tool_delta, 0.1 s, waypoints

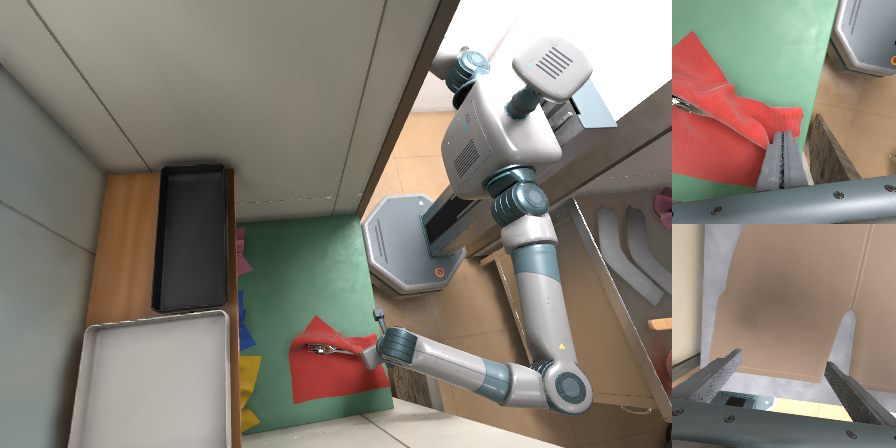R 95 920 810, 0 100 0, -14 0 99, 128. L 233 1026 46, 0 100 0, 89 0 46, 2. Base. Camera 1850, 11 91 40, 99 -12 0

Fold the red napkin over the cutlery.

R500501500500500500500 L498499502500500500501
